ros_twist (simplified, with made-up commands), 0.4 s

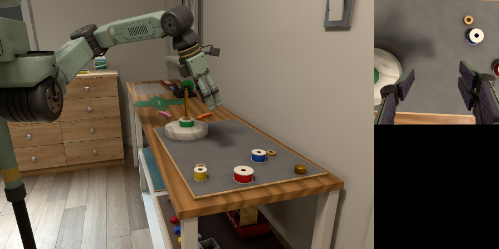R 694 44 176, 38 1 -93, 3 -100 0, 66. Base. Camera 382 -722 369, 29 91 -31, 95 -31 -2

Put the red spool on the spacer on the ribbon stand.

twist: {linear: {x: 0.013, y: -0.215, z: -0.083}, angular: {x: 0.01, y: -0.03, z: -0.37}}
gripper: {position: 0.066}
cmd_vel: {linear: {x: 0.000, y: 0.000}, angular: {z: 0.000}}
